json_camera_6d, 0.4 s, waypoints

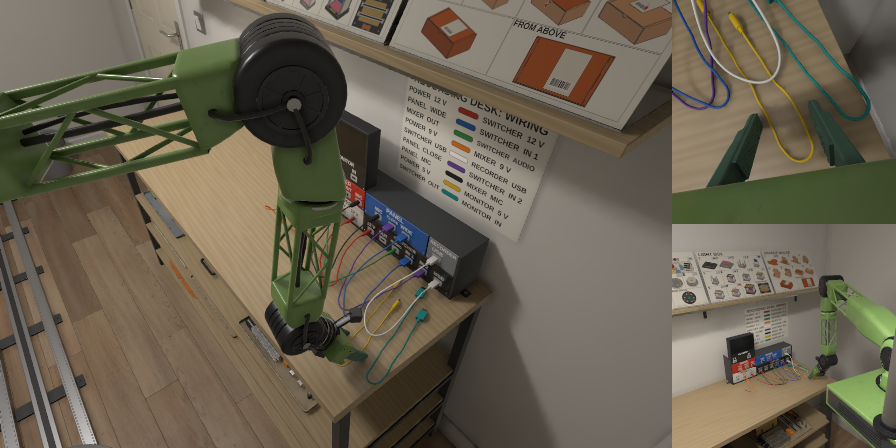R 42 282 975, 50 40 77, 54 54 -64, 61. Base. Camera 1676, 1 -76 -65
{"arm": {"position": [0.042, 0.282, 0.975], "rotation": [0.671, -0.739, -0.056, 0.544, 0.543, -0.639], "gripper": 0.061}, "base": [0.000, 0.000, 0.000]}

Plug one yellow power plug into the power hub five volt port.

{"arm": {"position": [0.045, 0.284, 0.979], "rotation": [0.674, -0.736, -0.062, 0.538, 0.547, -0.641], "gripper": 0.029}, "base": [0.000, 0.000, 0.000]}
